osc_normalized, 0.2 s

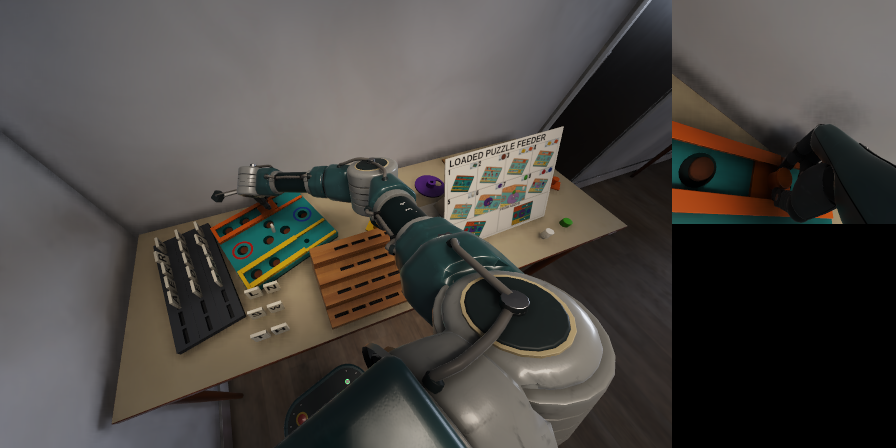R 692 -155 52, -5 -10 -99, 96 -27 -2, 6, tips 11 32 124, 15 60 126, 7 45 63, -10 42 56, -22 42 51. Base. Head -35 54. Camera 112 -49 689, 48 -33 -82, -57 -82 0

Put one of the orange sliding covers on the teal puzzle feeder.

[0.000, 0.000, 0.000, 0.000, 0.000, 0.000, 1.00, 0.000, 0.000, 0.000, 0.000, 0.000, 0.000, 0.000, 0.000, 0.000, 0.000, 0.000, 0.000, 0.000, 0.000, 0.000, 0.001, 0.001, 0.002, 0.000, 0.000]
